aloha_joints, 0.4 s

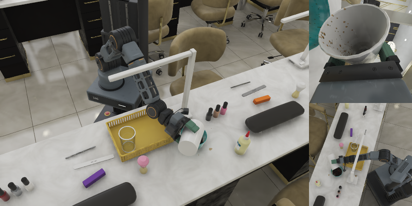R joints -54 33 100 156 37 -91, 410 551 134, 37 91 -16, -23 26 94, 84. Torso joints 365. Camera 1021 594 973, -65 -21 -73, -33 94 2
[-0.936, 0.584, 1.750, 2.729, 0.643, -1.590, 0.89, 0.365]

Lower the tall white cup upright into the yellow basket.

[-0.938, 0.583, 1.751, 2.742, 0.645, -1.605, 0.79, 0.365]
